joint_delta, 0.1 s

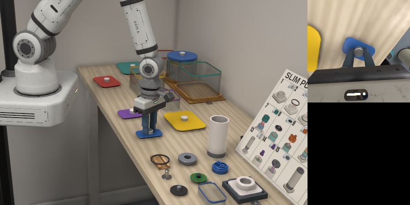R joints 14 34 127 0 19 26, 457 -97 23, 0 0 -100, -64 -77 0, 24. Torso joints 564. Base. Camera 490 -1417 671, -1 92 -38, 100 3 4

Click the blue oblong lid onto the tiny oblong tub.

R500485502500512500476 B500500500
